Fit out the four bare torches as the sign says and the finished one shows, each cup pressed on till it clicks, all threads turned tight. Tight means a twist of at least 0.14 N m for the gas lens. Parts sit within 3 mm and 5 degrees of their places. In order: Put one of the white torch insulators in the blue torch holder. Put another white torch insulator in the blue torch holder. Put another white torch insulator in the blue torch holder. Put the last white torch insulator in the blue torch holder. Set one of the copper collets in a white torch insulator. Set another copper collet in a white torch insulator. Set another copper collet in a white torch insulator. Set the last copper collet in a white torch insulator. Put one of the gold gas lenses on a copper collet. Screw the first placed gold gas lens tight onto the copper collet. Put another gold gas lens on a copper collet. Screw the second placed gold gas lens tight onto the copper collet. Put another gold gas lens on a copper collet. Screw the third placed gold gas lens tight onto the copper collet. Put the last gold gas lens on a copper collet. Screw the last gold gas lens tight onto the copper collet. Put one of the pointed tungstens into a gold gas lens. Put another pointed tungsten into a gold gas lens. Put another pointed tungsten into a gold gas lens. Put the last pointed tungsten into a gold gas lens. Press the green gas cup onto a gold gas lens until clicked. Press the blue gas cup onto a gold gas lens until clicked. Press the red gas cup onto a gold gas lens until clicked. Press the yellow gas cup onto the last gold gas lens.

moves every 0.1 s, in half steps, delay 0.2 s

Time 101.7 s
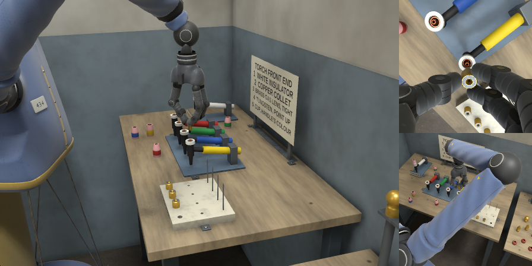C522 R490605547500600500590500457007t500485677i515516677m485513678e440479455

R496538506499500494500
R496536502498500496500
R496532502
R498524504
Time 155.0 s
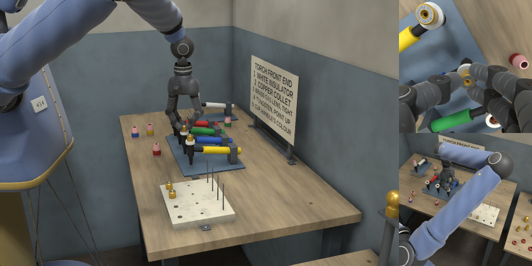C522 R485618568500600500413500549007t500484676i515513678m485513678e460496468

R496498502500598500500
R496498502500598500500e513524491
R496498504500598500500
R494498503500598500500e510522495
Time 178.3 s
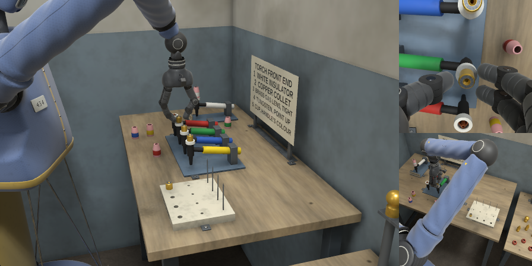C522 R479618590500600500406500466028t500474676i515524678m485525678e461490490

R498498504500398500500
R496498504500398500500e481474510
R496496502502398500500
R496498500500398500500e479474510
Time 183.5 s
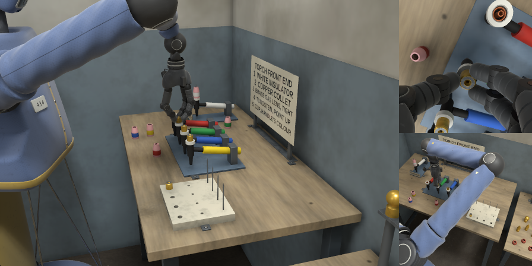C522 R478618590499600501580500560010t500482677i515515677m485515678e472511483

R500498500500402500500t500494500m500508500
R500496502500402500500
R500498502500402500500e490480503
R500498502500402500500
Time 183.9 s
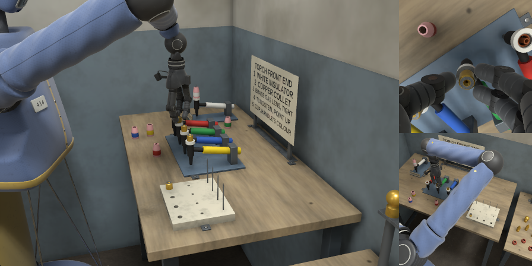C522 R478618590499600500529500596024t500475677i515522677m485522678e470507484

R500498502500402500500e488478505
R500496504500402500500
R500498502500402500500e487478507
R500498504500402500500
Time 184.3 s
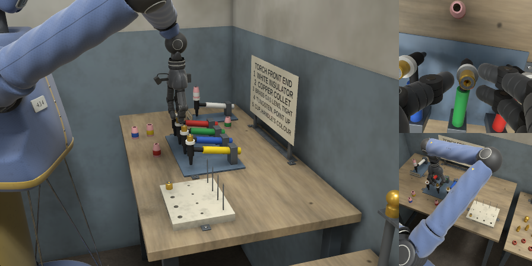C522 R479618590500600500458500591028t500474677i515524677m485525678e468502486

R500498504500402500500e487476507
R498498504500404500500
R498496504500404500500e485476507
R498498504500402500500
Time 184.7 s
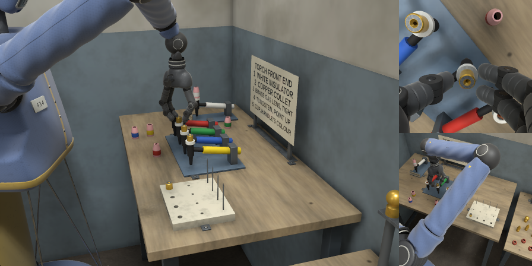C522 R479618590500600499408500539028t500474677i515524677m485525678e465497488

R498498504500402500500e485476507
R498498504500402500500
R498498504500402500500e483476509
R498498502500400500500
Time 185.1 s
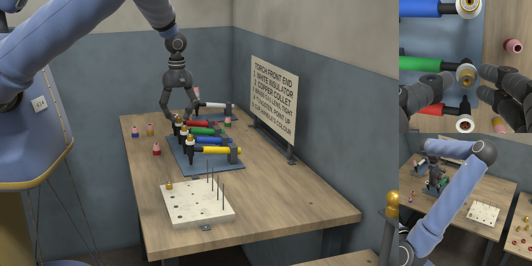C522 R479618590500600499408500461028t500474677i515524677m485525678e460490491

R496496504502398500500e483476509
R496498504502398502500
R496498502500400500500e481474512
R498498502500398500500
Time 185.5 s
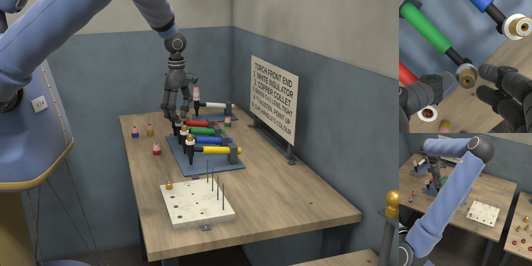C522 R479617591501600500459500409028t500474677i515524677m485525678e456484493

R496496502500398500500
R496498502500398500500t500505500i500496500m500496500e479476514
R496498500500398500500
R496498500500398500500t500505500e479474516
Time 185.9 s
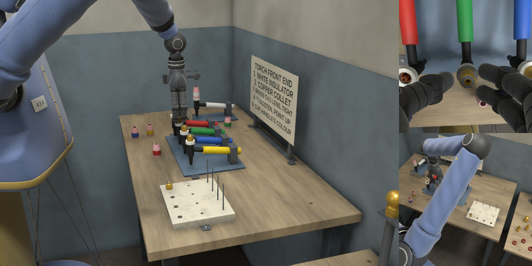C522 R478618591500600500533500406028t500474677i515524677m485525678e451478496

R496496500500398500500t500505500i500496500m500496500
R498498500500398502500t500505500m500496500e479476516
R498498500500398502500t500505500i500496500m500496500
R498498500502402500500t500502500i500496500m500496500
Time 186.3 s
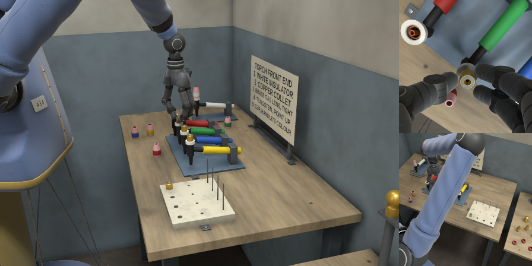C522 R478617590500600500589500454017t500481677i515520677m485520678e446472500

R498498500502436500500t500499500i500496501m500496501e485486511
R500498500500476500500i500496501m500496501
Rt500504499i500499500m500499500
Rt500510496i500496497m500496497
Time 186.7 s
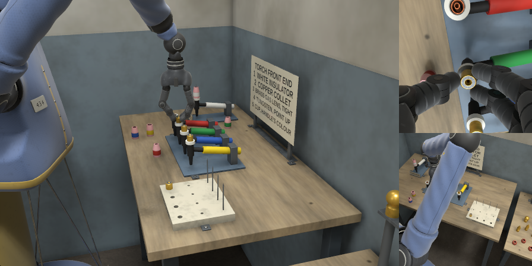C522 R478618590500600501600500509012t500482677i515516678m485516678e442468503

R498498502500504500500t500513495i500494496m500495496
R498498504500538500500i500494497
R500498504500578500500t500513495i500492497m500493497
R500496504500598500500t500514495i500491497m500492498
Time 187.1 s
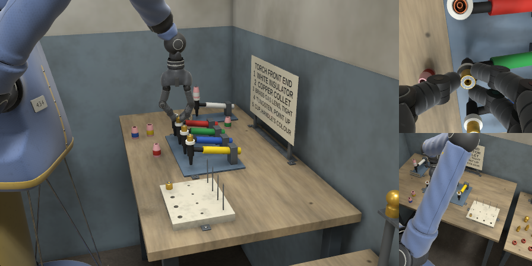C522 R478618590500600501600500509009t500483676i515515677m485515677e442468503

R500496504498602498500t500514494i500490496m500491497e526526482
R500498504498604498500t500515494i500490497
R500496504498604500500m500492497e525528484
R502498502500604500500
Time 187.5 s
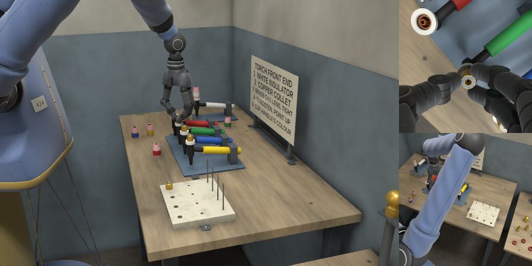C522 R478618591500600500580500439008t500484676i515515677m485514677e449475498

R500498502500602500500e525528484
R500498502498602500500
R500498502498602498500
R500498500498602498500e521530486
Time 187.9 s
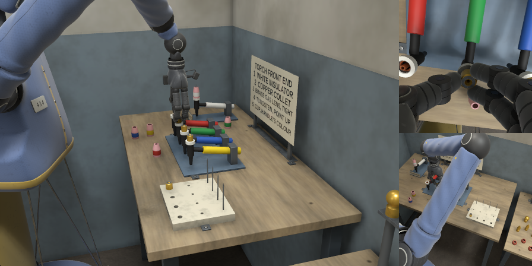C522 R479618591500600501515501401007t500484676i515515678m485513677e454481495

R498498500500602500500
R498498500500602500500e521530488
R498498500498602500500
R498498500498600500500
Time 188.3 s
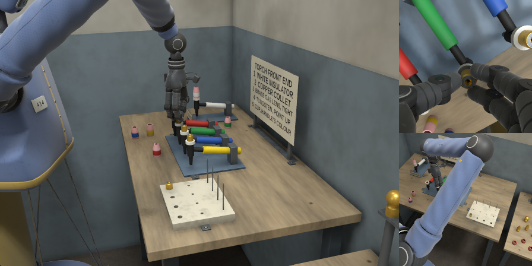C522 R479618591500600500451501413007t500484677i515515678m485513677e457486492

R496498500500598500500e519528488
R496498500500598500500
R496498500498598500500
R496498500498596500500e517528491
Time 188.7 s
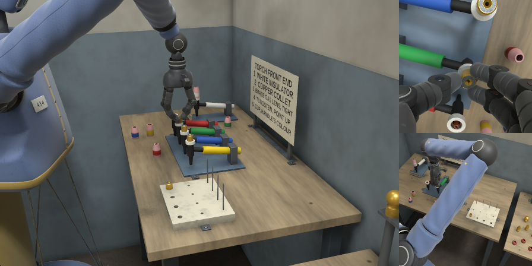C522 R480618590500600500405500469007t500484677i515515678m485513677e461491489

R494498499500596500500
R494498501500598500500e517528489
R494498501498598500500i500491496m500493498
R494498501498598500500
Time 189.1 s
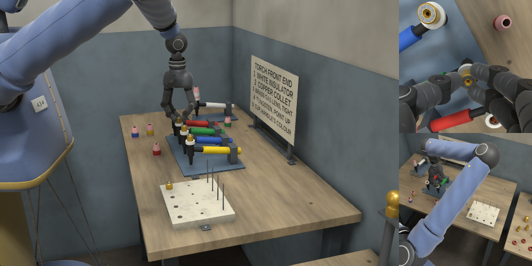C522 R480618590500600500408500539007t500484677i515514678m485513677e465497487

R494498503500598500500e515528491
R494498503500598500500
R494498503500596500500e512524495
R494498505500596500500
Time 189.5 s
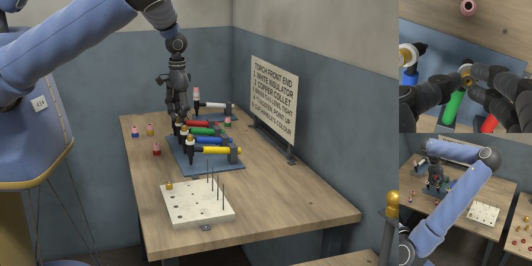C522 R479618589500600500466500594007t500484677i515515677m485514677e469504485

R494498505500598500500
R494498505500598500500e512526495
R496498506500598500500t500507497i500496498m500497499
R496498506500598500500t500499500i500500501m500501500e510524499
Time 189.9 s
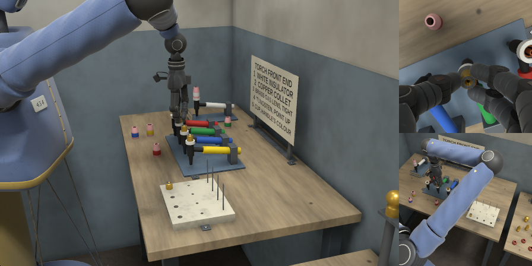C522 R479618589500600500537500593007t500484677i515515677m485514677e471509483

R497498506500568500500t500498500i500502500m500502500
R498498504500494500500t500497500i500503500m500503500
R498498502500432500500t500497500i500504500m500504500e494488501
R498498502500406500500t500492500i500508500m500509500
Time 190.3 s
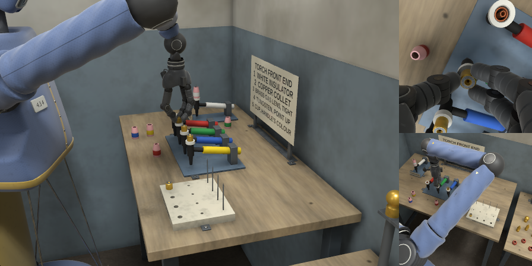C522 R478618590500600501580500560011t500482677i515516678m485515677e472511483

R500498502500402500500m500510500e490480503
R500498502500404500500m500506500
R500498500500404500500e490478505
R500498502500404500500
